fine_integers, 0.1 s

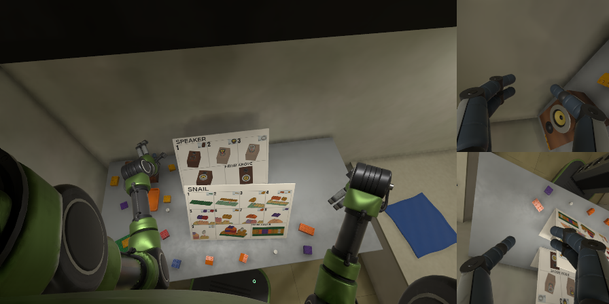R 427 -308 1086, -3 6 -100, -73 69 6, 56, tips 0 -37 145, 12 36 147, -12 36 147. L 532 465 962, 80 45 -40, -18 -46 -87, 56, tips 0 37 145, 12 -36 146, -12 -36 147. Base. Head 12 59. Camera 99 14 1810, 50 11 -86, 21 -98 0
42710,-30775,108566,12420,-28835,-1058,5600,0,-3715,14544,1152,3595,14666,-1152,3595,14666,53157,46495,96237,-19497,7589,-8661,5585,0,3706,14526,1152,-3577,14646,-1152,-3602,14653,0,0,0,2078,10301

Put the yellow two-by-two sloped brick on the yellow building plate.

42718,-30756,108570,12415,-28827,-1056,5571,0,-3736,14546,1151,3562,14680,-1151,3563,14680,53734,45106,95384,-16211,12264,-8504,5649,0,3739,14529,1151,-3557,14594,-1152,-3562,14598,4,12,-1,2068,10301
